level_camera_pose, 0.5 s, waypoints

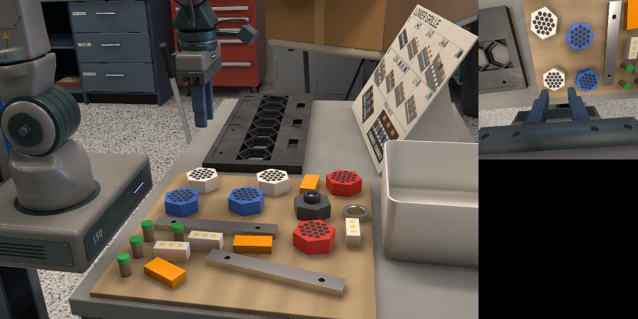R -76 291 847, 0 100 1, -22 1 -98, 29. Camera 1276, -2 41 91, 100 5 0
R481573462500600501478501402029

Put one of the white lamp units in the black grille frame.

R482592416499600500477500403029
